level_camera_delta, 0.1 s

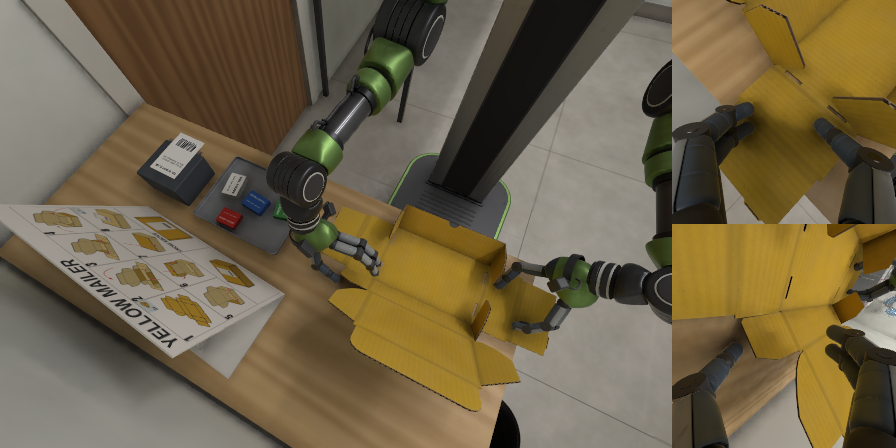R 5 617 170, 62 64 -44, 73 -69 2, 92, tips 0 -55 146, 12 54 147, -12 54 147. L 322 648 107, -59 78 -20, -22 8 97, 65, tips 0 42 145, 12 -40 146, -12 -40 146. Base. Camera 670, -4 91 41, 100 5 0

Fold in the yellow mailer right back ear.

R526497510499501498501t500499500i500500500m500500500 L500514502499499498506t500504501i500500500m500496501 B500500500
